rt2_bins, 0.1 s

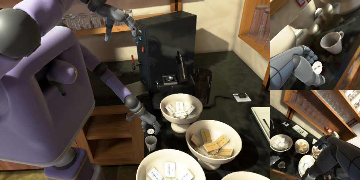R 408 71 1518, 0 0 -100, 100 0 0, 83, tips 17 -11 104, 26 92 107, 7 92 107. L 444 213 935, 0 1 -100, -100 10 0, 52, tips 17 -6 106, 26 -74 107, 7 -74 107. Camera 626 -542 1728, -25 80 -55, 97 23 -11

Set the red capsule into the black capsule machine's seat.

0 128 128 128 128 128 128 0 128 128 128 128 128 128 128 128 128 128 128 128 128 128 128 93 128 128 128 128 128 129 128 128 129
